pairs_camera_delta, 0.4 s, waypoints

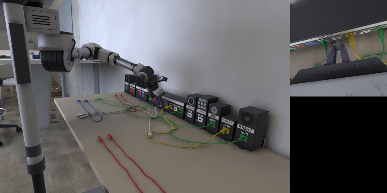R 98 45 1117, 40 77 49, 54 23 -81, 16. Base. Camera 380, 4 -97 -25

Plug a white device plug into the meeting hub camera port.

position x=+10 y=-1 z=+5 rotation rx=+0.0 ry=+0.1 rz=+0.0 grip=-15 | base forward=+0 left=+0 turn_left=+0.0
